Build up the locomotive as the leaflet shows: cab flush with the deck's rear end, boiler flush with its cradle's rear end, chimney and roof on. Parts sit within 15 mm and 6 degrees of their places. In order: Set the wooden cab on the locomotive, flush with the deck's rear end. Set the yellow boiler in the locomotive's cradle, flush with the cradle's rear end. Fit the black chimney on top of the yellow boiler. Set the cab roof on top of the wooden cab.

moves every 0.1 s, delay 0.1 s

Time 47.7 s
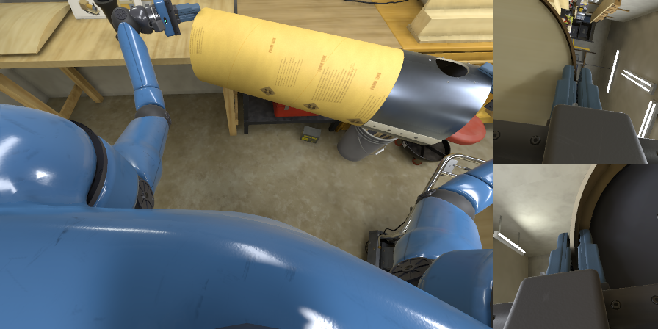C565 R653579357444500583499600499011e622610270 L462579429593502536501400501006e429607336

hold
hold
hold
hold
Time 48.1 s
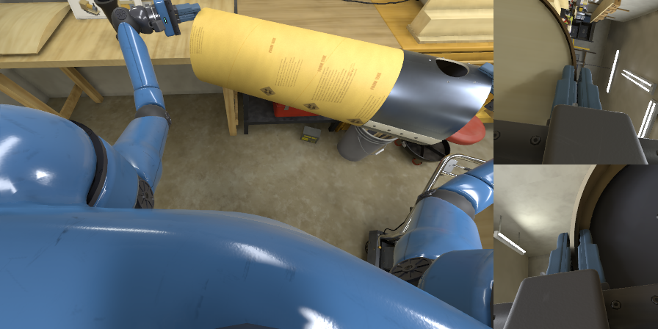C565 R653579357444500583499600499011e622610271 L462578429593501536501400501006e429607337

hold
B500497497
B499493490
B499487483
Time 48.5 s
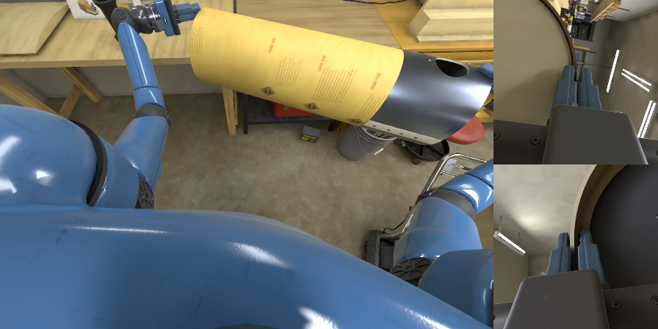C565 R653579357444501583499600499011e622610271 L462579429593501536501400501006e429607336

B498482477
B498477471
B497473464
B496468458
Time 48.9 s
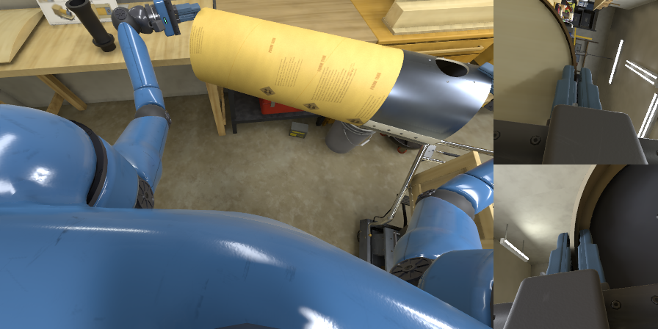C565 R653579357444500583499600499011e620610273 L462578429593501536501400501006e426607336

B495464452
B495460447
B494457442
B494453438
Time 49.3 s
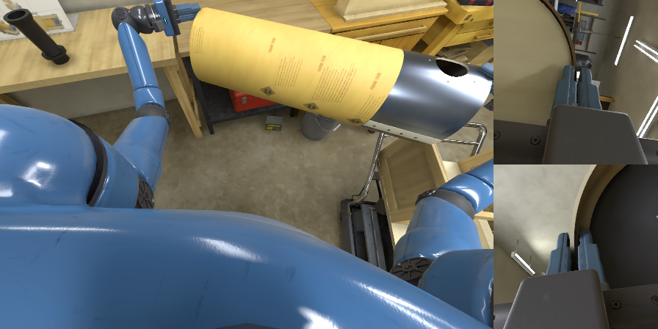C565 R653579357444500583499600499011e619610274 L462579429593501536501400501006e424607335

B493450434
B492448430
B491445426
B492443424
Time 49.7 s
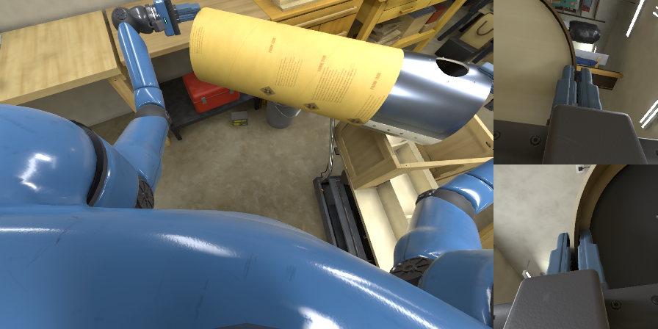C565 R653579357444500583499600499011e618610275 L462579429593502536501400501006e423607335

B491441422
B491440420
B490439419
B490439419
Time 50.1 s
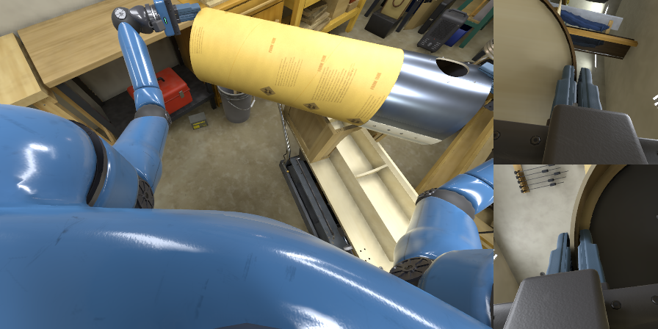C565 R653579357444500583499600499011e617610275 L462579429593502536501400501006e422607335

B490439418
B491440419
B491441420
B491442422
